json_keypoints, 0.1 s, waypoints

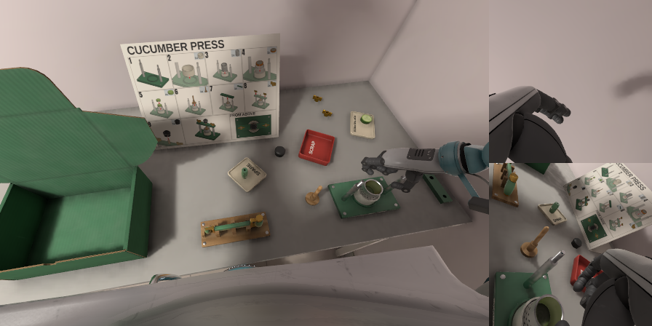R 316 -373 96, 0 -1 -100, 68 73 0, 27, tips 16 18 107, 16 76 107, 6 43 74. L 580 61 601, 42 -11 -90, -87 22 -44, 96, tips 15 12 123, 21 -106 124, 4 -106 125. Base. Camera 124 -8 561, 52 -6 -85, -12 -99 0
{"right": {"points": [315.8, -372.2, 215.6, 300.5, -390.4, 95.6, 332.4, -355.9, 95.5], "thumb": [16.3, 17.8, 106.6], "index": [16.2, 76.1, 107.2], "middle": [6.2, 43.5, 74.1]}, "left": {"points": [528.9, 73.4, 709.2, 528.9, 73.6, 575.9, 630.1, 47.9, 626.4], "thumb": [15.2, 12.0, 123.1], "index": [21.2, -105.6, 124.2], "middle": [4.1, -106.2, 125.3]}, "base": [0.0, 0.0, 0.000]}

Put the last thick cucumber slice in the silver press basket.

{"right": {"points": [363.2, -398.1, 255.6, 345.4, -413.8, 135.6, 381.9, -384.4, 135.5], "thumb": [16.4, 17.9, 106.6], "index": [16.0, 76.8, 107.2], "middle": [6.3, 43.8, 72.8]}, "left": {"points": [529.3, 72.4, 708.5, 529.3, 73.0, 575.2, 630.5, 47.1, 625.6]}, "base": [0.0, -0.2, 0.000]}
